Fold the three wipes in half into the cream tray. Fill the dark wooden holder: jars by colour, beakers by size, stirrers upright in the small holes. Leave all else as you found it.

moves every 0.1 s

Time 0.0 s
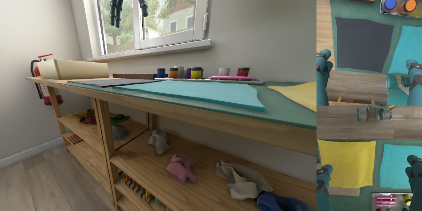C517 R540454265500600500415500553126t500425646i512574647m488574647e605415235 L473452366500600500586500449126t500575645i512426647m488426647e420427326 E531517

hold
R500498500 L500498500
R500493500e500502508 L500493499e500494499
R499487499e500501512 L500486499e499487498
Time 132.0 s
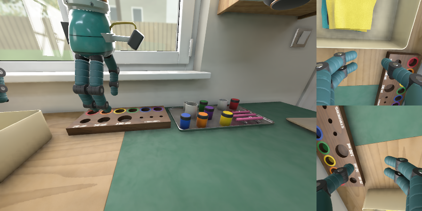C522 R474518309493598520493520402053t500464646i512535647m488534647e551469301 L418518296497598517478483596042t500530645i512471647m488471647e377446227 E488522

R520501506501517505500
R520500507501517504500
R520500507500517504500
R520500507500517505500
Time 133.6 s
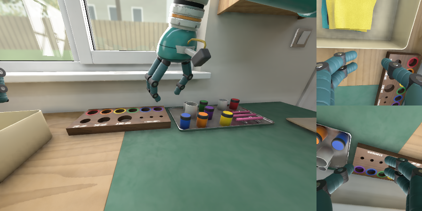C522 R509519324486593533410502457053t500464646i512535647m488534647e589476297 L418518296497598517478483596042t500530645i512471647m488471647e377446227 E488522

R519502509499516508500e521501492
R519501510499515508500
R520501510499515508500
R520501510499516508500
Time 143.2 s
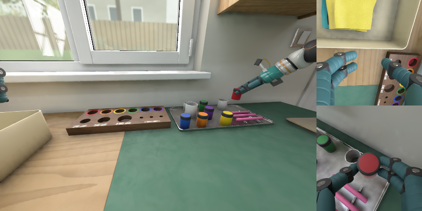C522 R600530376453571552574500567032t500474646i512524647m488522647e624490271 L418518296497598517478483596042t500530645i512471647m488471647e377446227 E488522

R471487487500498501500
R465491487500498501500
R460496488500498500500
R455498489500498501500
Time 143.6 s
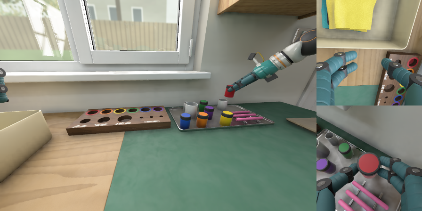C522 R586526370452571551572500569032t500474646i512524647m488522647e628489267 L418518296497598517478483596042t500530645i512471647m488471647e377446227 E488522

R453499489500497501500e498499503
R453499489e497497505
R454499489500498500500
R454499488500497500500
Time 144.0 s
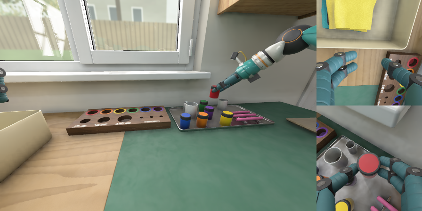C522 R565526366450571550570500571032t500474646i512524647m488522647e626488269 L418518296497598517478483596042t500530645i512471647m488471647e377446227 E488522

R454499489500497501500
R454499489500497501500
R453500489500497500500
R454500490500498500500
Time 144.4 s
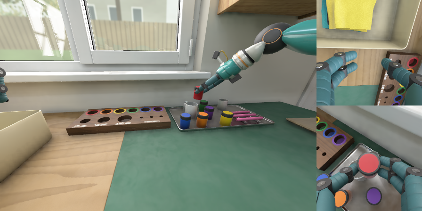C522 R545526361448571548567500574032t500474646i512524647m488522647e621491274 L418518296497598517478483596042t500530645i512471647m488471647e377446227 E488522

R454501491500498500500
R453501492500498500500
R453502492500498500500e476507518
R453503492500497500500e474506517
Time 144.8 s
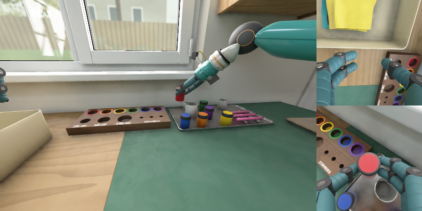C522 R524527357446571546565500576032t500474646i512524647m488522647e612494282 L418518296497598517478483596042t500530645i512471647m488471647e377446227 E488522

R454503493e472508516
R454502493500498500500e470509516
R453504492500498500500e468509515
R453503493500498500500e466507514
